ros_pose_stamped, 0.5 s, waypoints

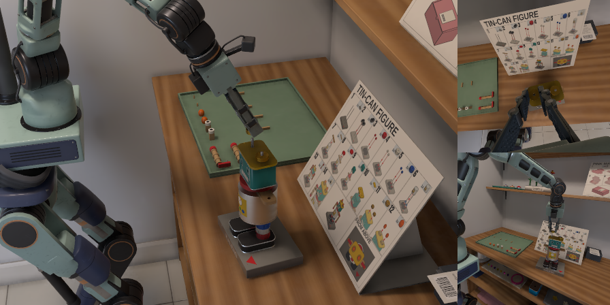R 463 -359 300, 45 6 -89, 15 -99 1, 24. Base. Camera 222 -1551 1012, 14 83 -54, 98 -18 -4
pose: {position: {x: 0.4633, y: -0.3595, z: 0.2999}, orientation: {x: -0.969, y: -0.073, z: -0.234, w: 0.012}}
gripper: {position: 0.0244}
base: {forward: 0.0000, left: 0.0000, turn_left: 0.000}

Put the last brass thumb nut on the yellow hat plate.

pose: {position: {x: 0.4632, y: -0.3587, z: 0.2874}, orientation: {x: -0.969, y: -0.073, z: -0.237, w: 0.010}}
gripper: {position: 0.0000}
base: {forward: -0.0001, left: 0.0001, turn_left: 0.000}
